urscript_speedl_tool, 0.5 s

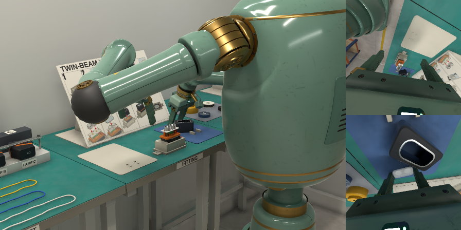R 10 587 1748, -28 94 22, -61 1 -79, 51. L -106 435 1340, 19 93 30, -84 0 54, 99. Base. Camera 605, 0 31 95, 100 0 0

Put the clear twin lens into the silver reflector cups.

speedl(in_tool([-0.026, 0.020, -0.105, 0.01, 0.00, 0.02]), a=5) # right
rq_move(144) # right
speedl(in_tool([0.000, 0.000, 0.000, 0.00, 0.00, 0.00]), a=5) # left
rq_move(24) # left
set_base([0.000, 0.000, 0.000])
